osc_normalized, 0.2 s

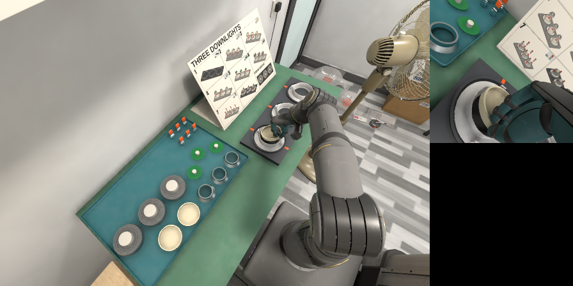R 304 -245 77, -23 2 -97, 96 -17 -23, 0, tips 13 34 104, 20 44 105, 5 45 104. Base. Camera 234 185 688, 34 -38 -86, -80 -60 -5

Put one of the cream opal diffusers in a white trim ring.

[0.001, -0.003, -0.027, 0.000, 0.000, 0.000, 1.00, 0.000, 0.000, 0.000, 0.000, 0.000, 0.000, 0.000, 0.000, 0.000, 0.000, 0.000, 0.000]
